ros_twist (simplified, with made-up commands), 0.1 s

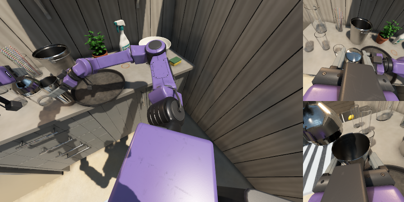R 639 -287 130, 74 54 -40, 59 -81 -1, 78. L 642 -226 267, 64 -64 -43, -71 -70 0, 48. Camera 71 -72 501, 16 -58 -80, -96 -27 0

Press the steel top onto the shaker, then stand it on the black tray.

right_twist: {linear: {x: 0.036, y: 0.107, z: -0.107}, angular: {x: 0.00, y: -0.01, z: 0.15}}
right_gripper: {position: 0.069}
left_twist: {linear: {x: 0.036, y: -0.034, z: -0.100}, angular: {x: 0.00, y: 0.00, z: 0.00}}
left_gripper: {position: 0.038}
